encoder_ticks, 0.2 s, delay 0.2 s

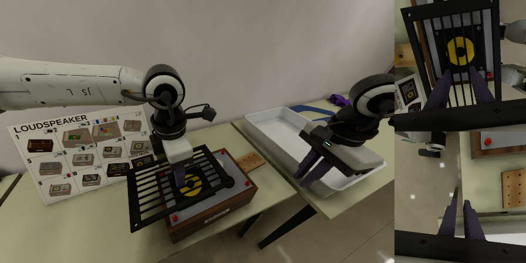R joints 94 89 -80 132 -81 100 -44, 300 -359 952, 0 0 -100, 100 -3 0, 15. L joints 110 13 -98 102 -71 84 11, 375 -2 965, -1 1 -100, -97 -25 0, 39. Torso joints 326. Base. Camera 154 -16 1305, 76 -15 -63, -19 -98 0
3117,3057,1135,3553,1130,3189,1548,15,3299,2198,936,3209,1238,3002,2169,39,326,0,0,2048

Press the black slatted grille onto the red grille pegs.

3117,3057,1135,3553,1131,3189,1548,15,3263,2049,931,3061,1215,2985,2162,29,326,0,0,2048
